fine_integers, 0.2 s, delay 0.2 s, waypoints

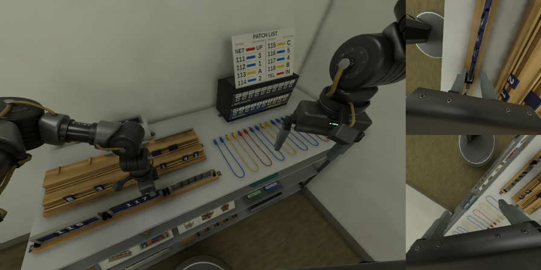R 350 -264 405, 0 0 -100, 30 95 0, 110. L 421 183 91, 0 0 -100, 94 34 0, 32. Camera 130 -5 709, 68 -4 -73, -6 -100 0
34966,-26352,40498,4717,31058,52,11000,42132,18307,9148,-18079,-25661,42,3200

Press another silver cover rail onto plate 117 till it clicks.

34949,-26330,40543,4717,31052,51,11000,51736,24925,11573,-18029,-25683,-15,3200
